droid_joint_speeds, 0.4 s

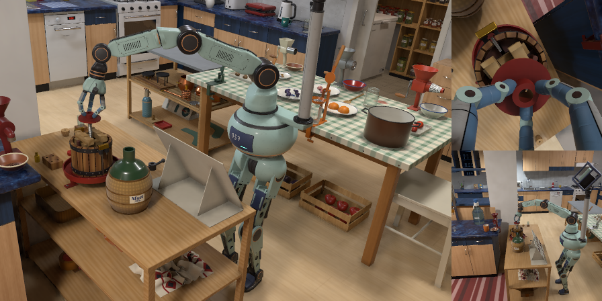R joints 30 59 44 11 60 26, 663 -344 308, 27 -1 -96, 48 -87 14, 26, tips 0 -24 146, 18 10 146, -18 9 146. Torso joints 321. Base. Camera 1509 1211 1021, -66 -61 -44, -70 71 8

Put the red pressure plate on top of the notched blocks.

[0.01, 0.09, -0.15, 0.03, 0.12, -0.02, 0.92, 0.000, 0.000, 0.000, 0.000, 0.000, 0.000, 0.000, 0.000, 0.000, 0.000, 0.000, 0.000, 0.000]
